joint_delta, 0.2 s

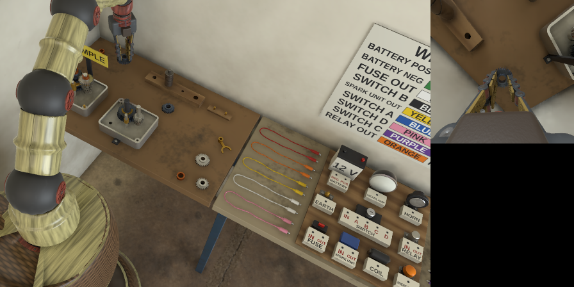R joints -23 40 22 61 0 57 144, 715 285 73, 1 0 -100, -85 52 -1, 25. Torso joints 172. Base. Camera -192 -467 1169, 56 18 -81, 50 -85 16

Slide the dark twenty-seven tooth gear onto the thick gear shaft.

R515421524573501488474476 B500500500
